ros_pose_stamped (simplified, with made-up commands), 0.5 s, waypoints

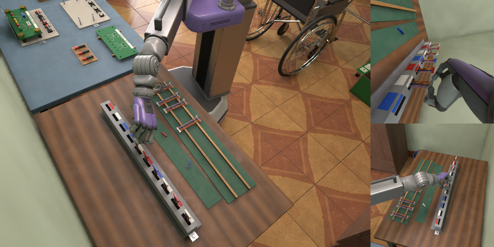R 569 666 913, 62 18 -76, -14 98 12, 3, tips 17 31 104, 19 65 105, 7 33 70, -8 29 64, -17 31 57. Base. Camera 651 1084 1593, -30 -50 -81, -90 43 7
pose: {position: {x: 0.5689, y: 0.6659, z: 0.9133}, orientation: {x: -0.048, y: 0.938, z: 0.080, w: 0.334}}
gripper: {position: 0.0032}
thumb: {thumb_x: 0.0170, thumb_y: 0.0305, thumb_z: 0.1040}
index: {index_x: 0.0187, index_y: 0.0648, index_z: 0.1054}
middle: {middle_x: 0.0069, middle_y: 0.0326, middle_z: 0.0701}
ring: {ring_x: -0.0077, ring_y: 0.0286, ring_z: 0.0644}
little: {little_x: -0.0171, little_y: 0.0307, little_z: 0.0568}
base: {forward: 0.0000, left: 0.0000, turn_left: 0.000}

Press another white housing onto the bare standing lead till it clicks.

pose: {position: {x: 0.5684, y: 0.6680, z: 0.9131}, orientation: {x: -0.048, y: 0.938, z: 0.080, w: 0.334}}
gripper: {position: 0.0000}
thumb: {thumb_x: 0.0180, thumb_y: 0.0365, thumb_z: 0.1010}
index: {index_x: 0.0199, index_y: 0.0568, index_z: 0.1013}
middle: {middle_x: 0.0069, middle_y: 0.0325, middle_z: 0.0706}
ring: {ring_x: -0.0079, ring_y: 0.0288, ring_z: 0.0639}
little: {little_x: -0.0162, little_y: 0.0307, little_z: 0.0577}
base: {forward: 0.0000, left: 0.0002, turn_left: 0.000}
